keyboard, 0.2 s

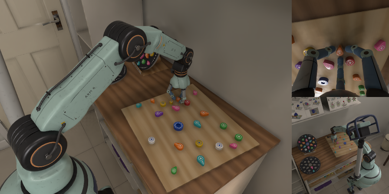R 136 692 774, 0 100 0, 98 0 -21, 30, tips 0 -23 147, 20 11 147, -20 12 146. Base. Camera 721, -3 66 75, 100 5 0

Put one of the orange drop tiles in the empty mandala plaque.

> x1 thumb 0 2 0 index -2 -1 0 middle 2 -1 0
